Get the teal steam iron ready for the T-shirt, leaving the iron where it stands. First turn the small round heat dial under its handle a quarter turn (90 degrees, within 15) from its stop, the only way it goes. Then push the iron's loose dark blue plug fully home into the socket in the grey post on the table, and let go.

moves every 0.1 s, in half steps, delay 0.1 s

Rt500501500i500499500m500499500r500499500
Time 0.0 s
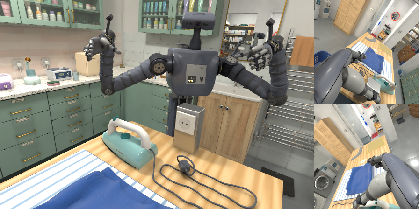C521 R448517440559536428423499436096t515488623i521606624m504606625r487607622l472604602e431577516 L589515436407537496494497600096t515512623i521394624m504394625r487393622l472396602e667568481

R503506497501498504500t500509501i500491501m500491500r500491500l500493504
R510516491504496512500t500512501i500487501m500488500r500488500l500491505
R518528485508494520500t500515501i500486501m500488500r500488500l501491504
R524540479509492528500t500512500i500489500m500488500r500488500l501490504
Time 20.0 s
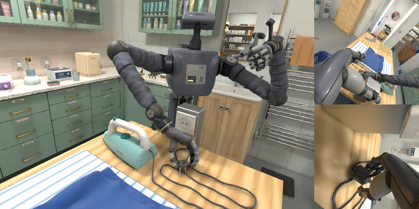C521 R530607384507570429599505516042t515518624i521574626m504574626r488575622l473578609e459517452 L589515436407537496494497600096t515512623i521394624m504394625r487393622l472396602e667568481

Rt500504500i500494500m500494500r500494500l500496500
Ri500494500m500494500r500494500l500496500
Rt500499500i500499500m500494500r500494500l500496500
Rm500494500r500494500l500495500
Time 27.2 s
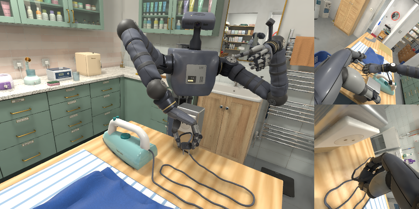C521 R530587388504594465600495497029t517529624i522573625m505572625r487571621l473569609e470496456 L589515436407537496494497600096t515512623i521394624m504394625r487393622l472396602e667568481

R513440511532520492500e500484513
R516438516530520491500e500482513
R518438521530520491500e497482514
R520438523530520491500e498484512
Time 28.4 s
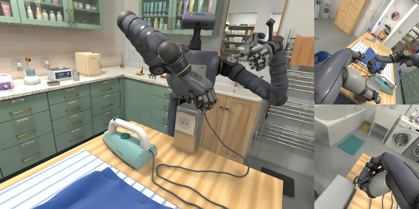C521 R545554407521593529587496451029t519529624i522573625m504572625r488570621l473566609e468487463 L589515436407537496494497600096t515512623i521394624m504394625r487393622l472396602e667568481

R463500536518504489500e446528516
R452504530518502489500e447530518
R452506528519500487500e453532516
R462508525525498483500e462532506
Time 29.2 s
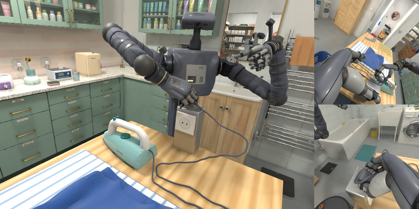C521 R533555420540573556584495447029t519529624i522573625m504572625r488570621l473566609e451499467 L589515436407537496494497600096t515512623i521394624m504394625r487393622l472396602e667568481

hold
hold
R500500500
hold
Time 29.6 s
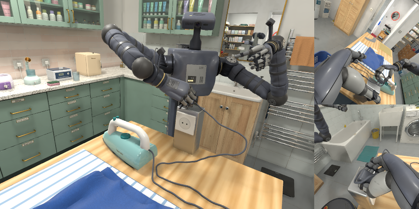C521 R532555421541570558584495446029t519529624i522573625m504572625r488570621l473566609e450501467 L589515436407537496494497600096t515512623i521394624m504394625r487393622l472396602e667568481

hold
hold
hold
hold
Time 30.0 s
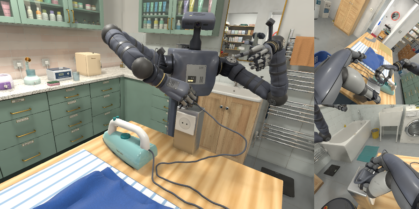C521 R532555421541570558584495446029t519529624i522573625m504572625r488570621l473566609e450501467 L589515436407537496494497600096t515512623i521394624m504394625r487393622l472396602e667568481

hold
hold
R498508499498498493500t505552468i498465488m501481494l500499500
R494518498497498491500t503547475i498469490m501483495r500494499
R490520492495500496500t502541481i497473492m500485496r500495499
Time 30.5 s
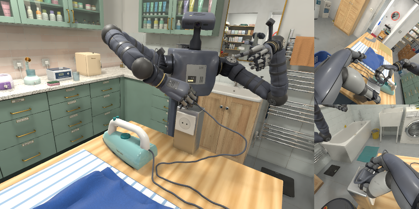C521 R532556421542570558585493447029t519529624i523573626m504572625r488570621l473566609e450502467 L589515436407537496494497600096t515512623i521394624m504394625r487393622l472396602e667568481

R490516486491500503500t501535486i496476493m499486496l499499500
R490518486487500508500t498527491i500480495m500488497
R489518484485500512500t497522493i500483496m500490497r501498500
R489520484485500512500t496520494i499484497m500491497
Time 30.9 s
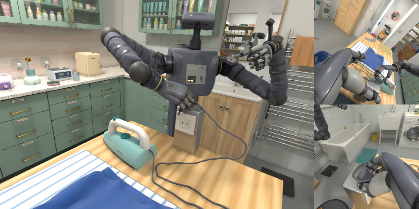C521 R530559419542573554585490448030t521528624i521573626m504572626r487568621l472565609e449504466 L589515437407537496494497600096t515512623i521394624m504394625r487393622l472396602e667568481

R490520486485500512500t496519494i499485497m500492497
R492518491486500510500t496518495i499486497
R497514497486500510500
R498514499486500510500t497517496i500487498r500499500
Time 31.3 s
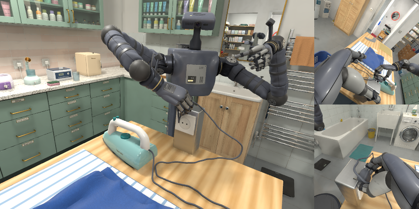C521 R528562415536581546585491449031t520527625i521573626m504571626r488567621l472565609e450502467 L589515436407537496494497600096t515512623i521394624m504394625r487393622l472396602e667568481

R498514499485500512500m500493498r500499500
R498514499485500512500t497517496r500499500
R498518499486500510500r500499500
hold
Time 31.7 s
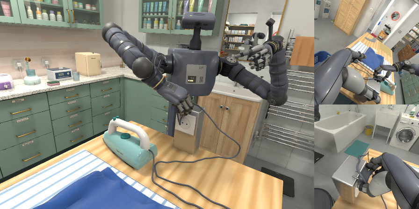C521 R528564415530588538586492449031t519527625i522573626m504571626r488566621l472565609e450499469 L589515436407537496494497600096t515512623i521394624m504394625r487393622l472396602e667568481

Rt497516496r500499500
hold
hold
hold
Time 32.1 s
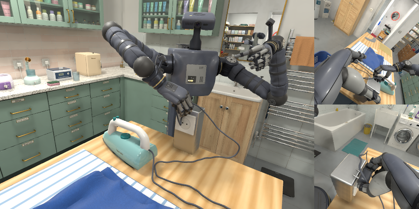C521 R528564414529589534586492449031t519526625i522572626m504571626r488565621l472565609e450498469 L589515436407537496494497600096t515512623i521394624m504394625r487393622l472396602e667568481

R499510502t498522493i499485496m500492497r500498500
R499506502t501540482i498474492m500486495r500496499
R500500500t505556464i498464485m500480492r500493498
R498492499499500502500t506558459i499461483m501479491r500493498
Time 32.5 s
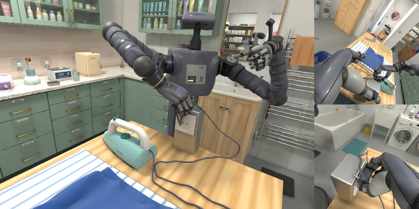C521 R528564415529589535586492450030t519527625i521572626m504571626r488563621l472565609e450498469 L589515436407537496494497600096t515512623i521394624m504394625r487393622l472396602e667568481

R497486497t506557460m501478491r500494498
R499482497r500497499
R500488500t506557459r500501501l500499500
R500494500i501459483r500501501
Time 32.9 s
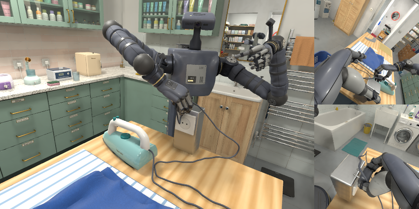C521 R527562414528590534586493450028t520529624i519573626m503571626r488555619l472565609e451497470 L589515436407537496494497600096t515512623i521394624m504394625r487393622l472396602e667568481

hold
hold
hold
R498502489496496501500
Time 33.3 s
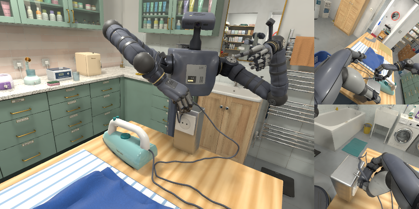C521 R527561414528590534586493450028t521530624i519574626m502571626r488556620l472564609e451496470 L589515436407537496494497600096t515512623i521394624m504394625r487393622l472396602e667568481

R495504477491494503500
R491512463484490503500e506514481
R491520457482488504500e508520475
R493540470488492504500
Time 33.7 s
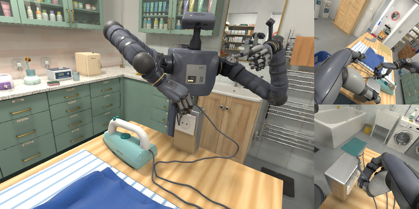C521 R526562409525592529588491454028t521530624i519574626m502571626r488556620l472564609e452498468 L589515436407537496494497600096t515512623i521394624m504394625r487393622l472396602e667568481

R498556489493496502500
R499560497
R499552502
R499538502
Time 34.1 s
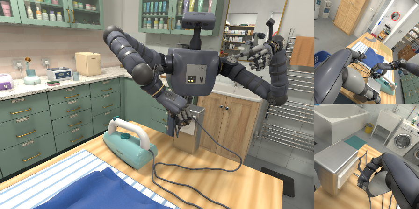C521 R525573405522594524590490458028t521530624i519574626m502571626r488556620l472564609e453503463 L589515436407537496494497600096t515512623i521394624m504394625r487393622l472396602e667568481

R500526500
R500512500
hold
hold
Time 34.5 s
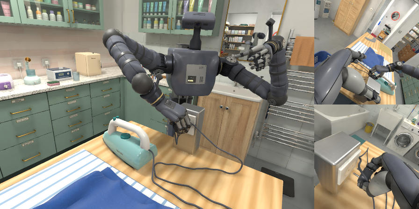C521 R525580405522594524590490458028t521530624i519574626m502571626r488556620l472564609e453506461 L589515436407537496494497600096t515512623i521394624m504394625r487393622l472396602e667568481

hold
R506500508
R509498516
R509498516500502500500
R508498513
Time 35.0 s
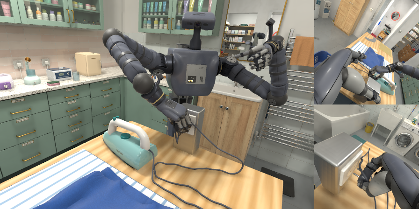C521 R526580406522594524590490458028t521530624i519574626m502571626r488556620l472564609e453505462 L589515436407537496494497600096t515512623i521394624m504394625r487393622l472396602e667568481

R507498511
R506500508
hold
hold
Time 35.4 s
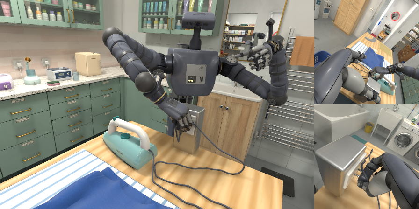C521 R528580409522594524590490457028t521530624i519574626m502571626r488556620l472564609e452504463 L589515436407537496494497600096t515512623i521394624m504394625r487393622l472396602e667568481

R501498503
hold
hold
R504500506
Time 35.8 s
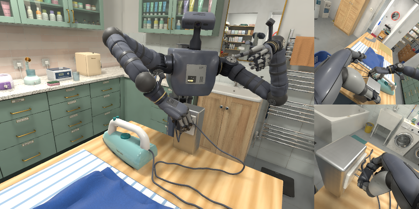C521 R528579409522594524590490457028t521530624i519574626m502571626r488556620l472564609e452504463 L589515436407537496494497600096t515512623i521394624m504394625r487393622l472396602e667568481

R509500511
R508498513
R508498513
R507500511
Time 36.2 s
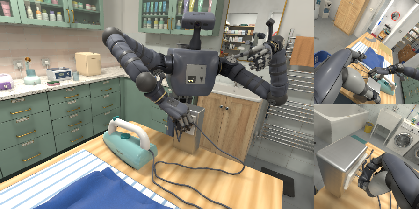C521 R528579409523595524590489457028t520530624i519574626m502572626r488556620l472564609e452504463 L589515436407537496494497600096t515512623i521394624m504394625r487393622l472396602e667568481

Rt503546474i501467489m502482494r500501500
Rt500518494i501488498m501494498r500501500
R503500503t500499500i500501500m500501500l500501500
Rt500498500i499502500m500502500r500502500l500503500
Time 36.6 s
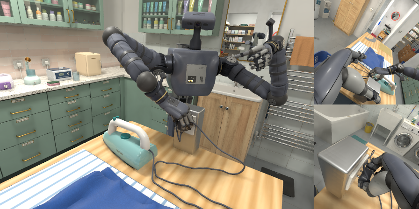C521 R529579410522595524590489457029t520530624i520575626m502572626r488557620l472564609e452503463 L589515436407537496494497600096t515512623i521394624m504394625r487393622l472396602e667568481

Rt500498500i499503500m500503500r500503500l500504500
Rt500497500i500504500m500504500r500505500l500505500
Rt498485499i501511499m500510499r500517501l500515500
Rt497485500i502512499m501507499r500518502
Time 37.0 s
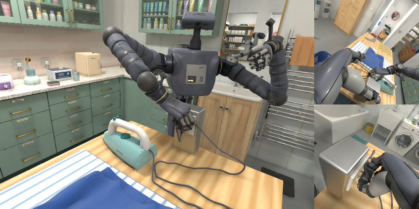C521 R529579411522594524590490458036t520526624i519578626m502576627r488560620l472568609e452503463 L589515436407537496494497600096t515512623i521394624m504394625r487393622l472396602e667568481

Rt497490500i503508499m501502499r500516501l500511500
Rt497497500i503501499
R500500500t498500500i502497499m501498500
R496500492i502496500
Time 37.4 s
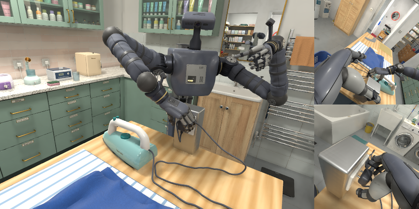C521 R529580410522594524590490457057t516512624i521586625m503581625r488580621l472583610e452503463 L589515436407537496494497600096t515512623i521394624m504394625r487393622l472396602e667568481

R489500484i501496500
R481500475
R477502473500502500500i499498500
R473504485500512500500e482510511
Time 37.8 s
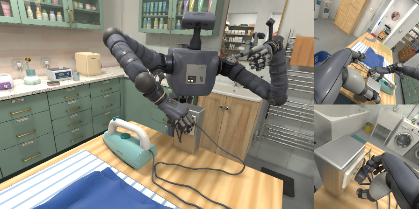C521 R527580407522594524590490458054t515513624i522582625m504580626r488581621l472583610e453505462 L589515436407537496494497600096t515512623i521394624m504394625r487393622l472396602e667568481

R468504502500518500500i499499501e470504528
R467502516500522500500
R472502520500520500500
R489500520500512500500
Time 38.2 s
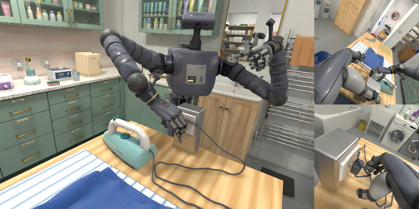C521 R520581406525594522584490447053t515513624i521581626m504580626r488581621l472583610e448505467 L589515436407537496494497600096t515512623i521394624m504394625r487393622l472396602e667568481

R506500519
R511500516
R512500515
R513500519
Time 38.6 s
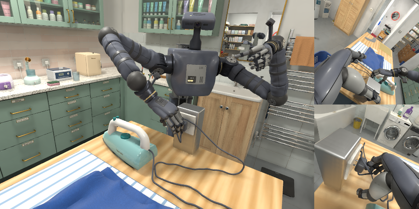C521 R520581410526594520581489442053t515513624i520580626m504580626r488581621l472583610e445504471 L589515436407537496494497600096t515512623i521394624m504394625r487393622l472396602e667568481

R513500523i502501500r500500501
R516500527i502501500
R519500530i503501500
R523500533i505501500
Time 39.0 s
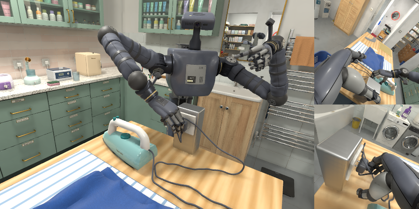C521 R520581411527595519580489441053t515513624i517580625m504580626r487581622l472583610e445502472 L588515435407537496494497600096t515512623i521394624m504394625r487393622l472396602e667568481

R524500536
R525500534i508501501
Ri509501501r501499499
R525500532i510500501
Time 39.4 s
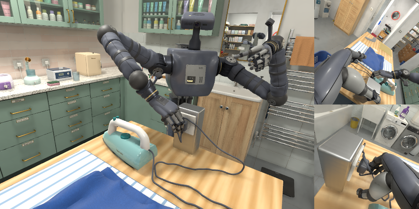C521 R521581412527595517579489439053t515513624i515580624m503581626r487581622l472583610e445501473 L588515435407538496494497600096t515512623i521394624m504394625r487393622l472396602e667568481

Ri511500501
hold
Ri512501501
R524500536i512501501
R526498536i513501501
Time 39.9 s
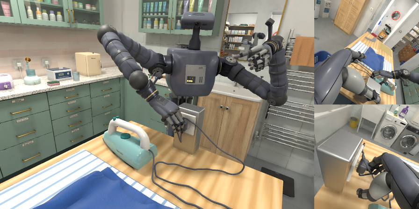C521 R521581412527595517578489439053t515513624i516580625m504581626r487581621l472583610e445501473 L588515435407538496494497600096t515512623i521394624m504394625r487393622l472396602e667568481

R526496536
R528496537i514500501r501500501
R528496537i515500501
R526496536
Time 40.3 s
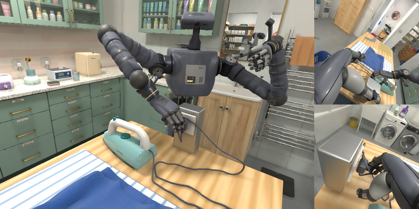C521 R521580412527595517578489439053t515513624i517580625m504581626r488581622l472583610e446500473 L588515435407538496494497600096t515512623i521394624m504394625r487393622l472396602e667568481

Ri514501501
hold
Ri514502501
hold
Rr500500499
R523498531
R516500520
R510498508t500497500i515507500m500504500r500504500l500504500
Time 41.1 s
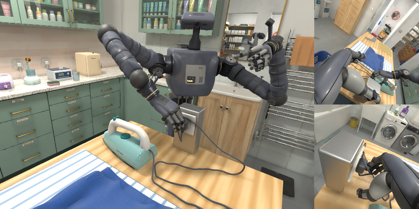C521 R521580412527595517578489439053t515513624i519579626m504580626r488581621l472583610e446500473 L588515435407538496494497600096t515512623i521394624m504394625r487393622l472396602e667568481

R502494494503490499500t500490500i517515499m500510500r500513500l501507499
R497484484498492499500i515517498r500514500l501506499
R499456485491494501500i511519498r500508500
R498432493484496505500t500499500i505513498r500499500l500502499
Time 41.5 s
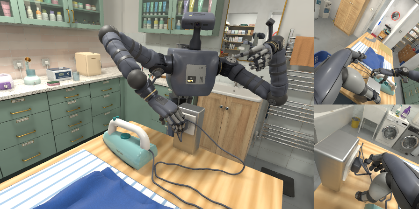C521 R519578408526595518580489441071t515504624i533589625m504589626r488593621l473590609e446502471 L589515436407537496494497600096t515512623i521394624m504394625r487393622l472396602e667568481

R480416504474498508500t500494500i501514498m500506500r500503500l499507497e483462556
R456410511469502511500i489502501e469466580
R443410519467504510500i486496501e465472592
R442416521467502510500l500501500e471476593
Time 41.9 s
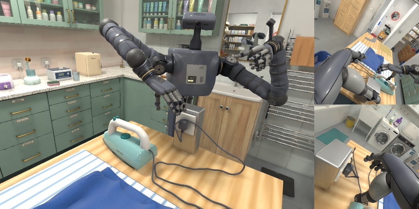C521 R513560409519598498581483443086t515498624i529602624m504595626r488596621l472597606e443494482 L589515436407537496495497600096t515512623i521394624m504394625r487393622l472396602e667568481

R454432516472502509500i495496500e478486577
R469452511480502508500e486492554
R484476505491500503500e495496528
R496492501497500501500e499498508
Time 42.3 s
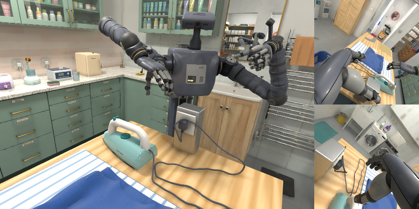C521 R504547412514597479581477446084t515497624i522596625m504596626r488597621l472597606e438491499 L589515436407537496495497600096t515512623i521394624m504394625r487393622l472396602e667568481

Re500498500
hold
hold
hold
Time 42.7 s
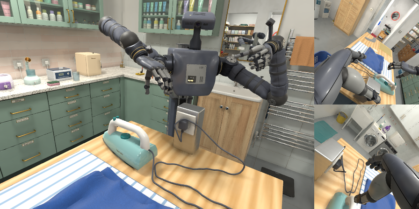C521 R504546412513597479581477446084t515497624i521596625m504596626r488597621l472597606e438491500 L589515436407537496494497600096t515512623i521394624m504394625r487393622l472396602e667568481

R500500500
hold
hold
hold
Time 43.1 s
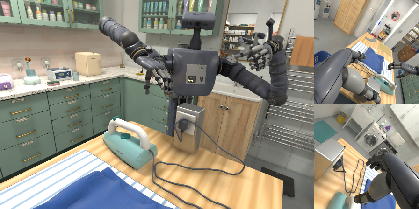C521 R504546412513597479581477446084t515497624i521596625m504596626r488597621l472597606e438491500 L589515436407537496494497600096t515512623i521394624m504394625r487393622l472396602e667568481

hold
hold
hold
hold
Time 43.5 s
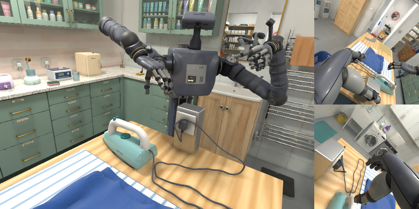C521 R504546412513597479581477446084t515497624i521596625m504596626r488597621l472597606e438491500 L589515436407537496494497600096t515512623i521394624m504394625r487393622l472396602e667568481

done
